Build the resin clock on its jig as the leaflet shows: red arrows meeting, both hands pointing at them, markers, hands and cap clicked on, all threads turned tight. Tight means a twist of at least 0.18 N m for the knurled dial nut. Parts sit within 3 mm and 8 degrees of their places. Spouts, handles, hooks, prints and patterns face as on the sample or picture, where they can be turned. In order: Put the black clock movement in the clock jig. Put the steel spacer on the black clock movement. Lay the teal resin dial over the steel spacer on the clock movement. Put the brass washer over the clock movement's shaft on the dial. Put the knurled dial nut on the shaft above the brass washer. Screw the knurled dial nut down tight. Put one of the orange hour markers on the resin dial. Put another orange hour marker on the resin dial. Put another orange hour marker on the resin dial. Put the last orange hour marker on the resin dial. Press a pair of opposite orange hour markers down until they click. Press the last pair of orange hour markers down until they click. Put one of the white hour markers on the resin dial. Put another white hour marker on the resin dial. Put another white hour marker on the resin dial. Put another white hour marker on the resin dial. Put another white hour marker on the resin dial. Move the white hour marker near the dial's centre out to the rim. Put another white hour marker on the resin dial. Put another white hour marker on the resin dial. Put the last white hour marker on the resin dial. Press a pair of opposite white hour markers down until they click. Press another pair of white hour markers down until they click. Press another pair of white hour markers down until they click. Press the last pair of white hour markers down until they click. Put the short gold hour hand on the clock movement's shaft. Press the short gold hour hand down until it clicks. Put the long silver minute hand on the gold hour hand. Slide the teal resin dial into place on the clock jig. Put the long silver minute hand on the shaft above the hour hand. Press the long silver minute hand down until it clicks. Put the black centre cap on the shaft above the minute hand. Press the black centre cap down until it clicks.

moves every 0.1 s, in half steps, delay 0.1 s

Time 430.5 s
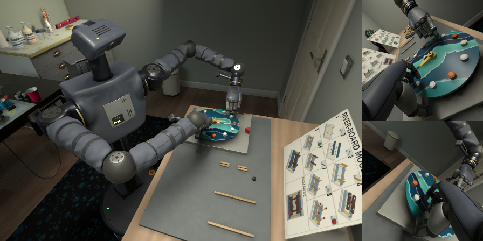C540 R512666430505599516530483594027t516518607i516576608m506544574r490540566l478539560e446620347 L552666464494598483530518594028t516483607i516423608m506457575r491460565l478461559e504610543

hold
hold
R497512501 L499510502
R497524501501500498500 L499520504
R499526502 L497522501
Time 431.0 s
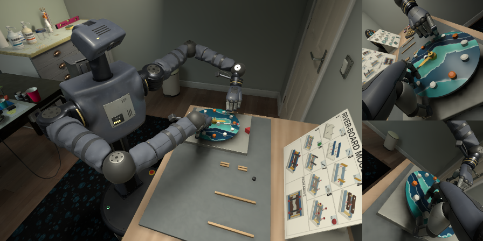C540 R512667430505599516530483594027t516518607i516576608m506544574r490540566l478539560e445622347 L553667463494598483530518594028t516483607i516423608m506457575r491460565l478461559e504610543

R499520502 L497518501
R499512502 L496514499
R499508504 L496508499
R500504506e503504505 L494504498
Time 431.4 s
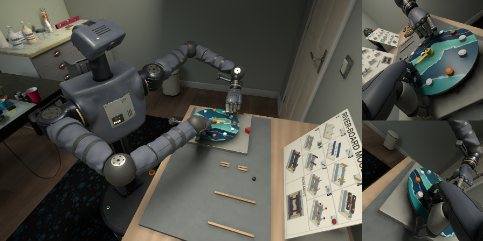C540 R513671430506598517530482594027t516518607i516576608m506544574r490540566l478539560e446624347 L552671463494598483530518594028t516483607i516423608m506457575r491460565l478461559e505611543

R500502506e506504508 L492502498
R503500505e506504508 L492502498501502498500
R503502505t499500500e506504508 L493500496
R502502507e506504508 L493500496t500499500
